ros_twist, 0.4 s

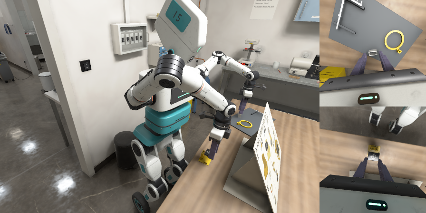R 395 -45 66, 0 0 -100, -23 97 0, 41. L 303 484 60, 0 0 -100, 45 -89 0, 48. Base. Camera 612 -618 640, -63 60 -50, 68 74 3

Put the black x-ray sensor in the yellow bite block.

right_twist: {linear: {x: -0.001, y: 0.001, z: -0.088}, angular: {x: -0.03, y: 0.02, z: -0.02}}
right_gripper: {position: 0.031}
left_twist: {linear: {x: 0.000, y: 0.000, z: 0.000}, angular: {x: 0.00, y: 0.00, z: 0.00}}
left_gripper: {position: 0.048}
cmd_vel: {linear: {x: 0.000, y: 0.000}, angular: {z: 0.000}}
